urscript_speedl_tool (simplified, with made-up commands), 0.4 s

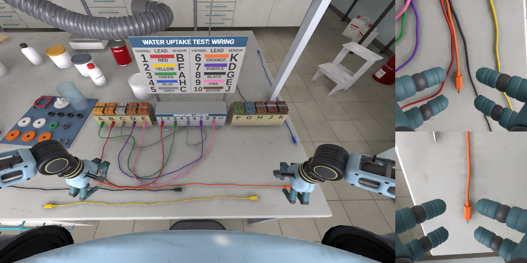R 321 580 151, 0 100 0, 7 0 100, 28, tips 19 -22 109, 19 22 109, -19 22 109, -19 -22 109. L -366 582 166, 0 100 0, -32 0 -95, 28, tips 19 22 109, 19 -22 109, -19 -22 109, -19 23 109. Base. Head 0 56. Camera 644, 0 83 56, 100 0 0

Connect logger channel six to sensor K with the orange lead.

right: speedl(in_tool([0.002, 0.008, 0.035, 0.00, 0.00, 0.00]), a=5)
right: rq_move(213)
right: set_thumb([0.000, 0.011, 0.000])
right: set_index([0.000, -0.011, 0.000])
right: set_middle([0.000, -0.011, 0.000])
right: set_ring([0.000, 0.011, 0.000])
left: speedl(in_tool([0.000, -0.005, 0.037, 0.00, 0.24, -0.02]), a=5)
left: rq_move(213)
left: set_thumb([0.000, -0.011, 0.000])
left: set_index([0.000, 0.011, 0.000])
left: set_middle([0.000, 0.011, 0.000])
left: set_ring([0.000, -0.010, 0.000])
set_base([0.000, 0.000, 0.000])
set_head([0.00, 0.00])
